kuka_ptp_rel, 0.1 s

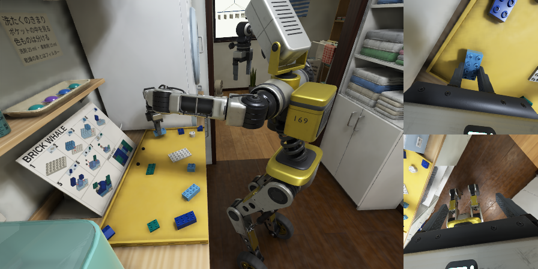R joints 132 43 -94 117 -52 98 -105, 311 -142 290, 0 0 -100, 0 -100 0, 110. L joints 97 32 -113 61 -75 77 96, 572 257 51, 0 0 -100, -94 35 0, 30. Torso joints 391. Base. Camera -214 734 571, 59 -61 -53, -74 -67 -6

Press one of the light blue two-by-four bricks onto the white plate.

R: PTP_REL {A1 0.02, A2 -0.06, A3 0.01, A4 -0.03, A5 0.02, A6 0.01, A7 0.03}
L: PTP_REL {A1 2.18, A2 4.36, A3 -1.00, A4 8.57, A5 -1.26, A6 -0.81, A7 3.90}
L: GRIP(0.0)
